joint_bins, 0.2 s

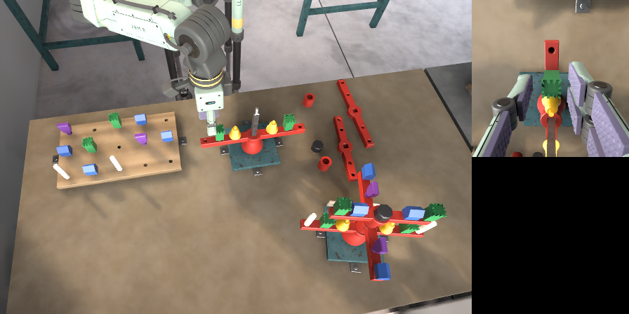R joints 52 111 -72 93 112 -105 -46, 716 -12 158, 1 0 -100, -100 -5 -1, 35. Torso joints 584. Camera 1126 -23 776, -45 8 -89, 13 99 2

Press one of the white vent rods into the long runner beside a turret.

140 125 129 118 123 121 106 74 128
